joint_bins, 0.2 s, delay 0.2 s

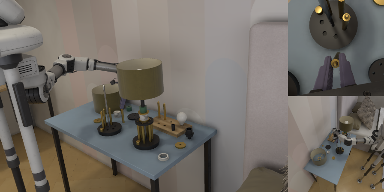R joints -40 97 105 86 -102 -94 -12, 752 26 150, -27 18 -94, 53 85 1, 13. Torso joints 669. Base. Camera -259 -1215 802, 65 67 -35, 69 -72 -8

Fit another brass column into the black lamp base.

120 134 130 146 134 133 147 0 127 128 128 128
